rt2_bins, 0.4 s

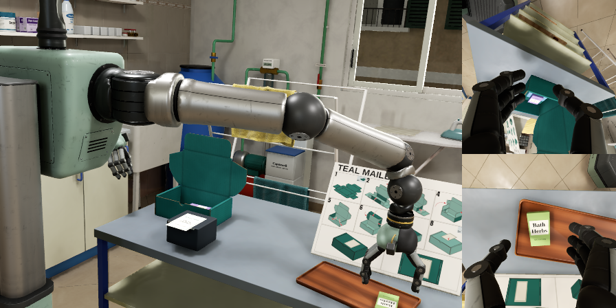R 383 -765 84, 0 0 -100, -5 100 0, 96, tips 0 -57 145, 23 56 146, 0 56 147, -23 56 147. L 543 200 146, 8 -39 -92, 94 34 -7, 45, tips 0 32 145, 23 -31 146, 0 -30 146, -23 -30 147. Base. Camera -708 -869 639, 86 44 -25, 47 -88 5

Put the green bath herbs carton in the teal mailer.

0 131 128 106 128 128 126 118 128 133 128 128 121 128 128 117 128 128 118 128 128 128 128 128 128 128 163 128 128 128 128 128 128 128 128 128 128 128 128 128 128 128
